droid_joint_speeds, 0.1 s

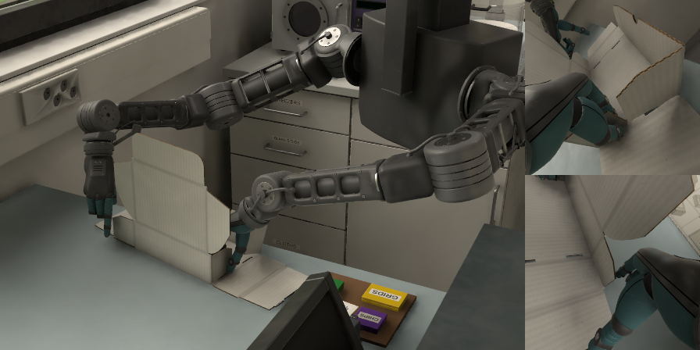R joints 52 39 -32 68 70 -84 -44, 642 -341 40, -9 -11 -99, 58 80 -14, 72, tips 16 -12 123, 15 105 124, 6 44 74, -10 40 66. L joints 93 25 -111 96 76 -31 2, 541 -42 18, 21 3 -98, -27 96 -3, 0, tips 18 -38 124, 20 -51 124, 4 -51 124, -12 -50 121. Torso joints 271. Base. Camera 1294 1048 859, -55 -71 -43, -79 62 -1

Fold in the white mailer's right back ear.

[-0.26, 0.19, 0.09, 0.41, 0.07, 0.01, 0.16, 0.25, 0.000, 0.000, 0.000, 0.000, 0.000, 0.000, 0.000, 0.000, 0.000, 0.000, 0.000, 0.000, 0.00, 0.00, 0.00, 0.00, 0.00, 0.00, 0.00, 1.00, 0.000, 0.000, 0.000, 0.000, 0.000, 0.000, 0.000, 0.000, 0.000, 0.000, 0.000, 0.000, 0.000, 0.000, 0.000, 0.00]
